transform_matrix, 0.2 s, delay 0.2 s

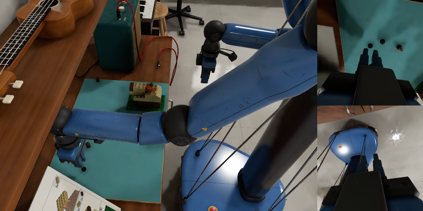R 191 -215 807, 1 0 -100, 0 -100 0, 18. L 613 187 770, 0 0 -100, -5 -100 0, 13. Base. Camera 331 558 1510, 4 -65 -76, -100 -8 1
right matrix: 1.000 -0.001 0.006 0.191 -0.001 -1.000 -0.001 -0.215 0.006 0.001 -1.000 0.807; gripper: 0.018
left matrix: 0.999 -0.054 -0.003 0.613 -0.054 -0.999 0.001 0.187 -0.003 -0.001 -1.000 0.770; gripper: 0.013
base: 0.000 0.000 0.000

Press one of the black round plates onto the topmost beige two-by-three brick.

left matrix: 0.999 -0.054 0.000 0.613 -0.054 -0.999 0.001 0.187 0.000 -0.001 -1.000 0.760
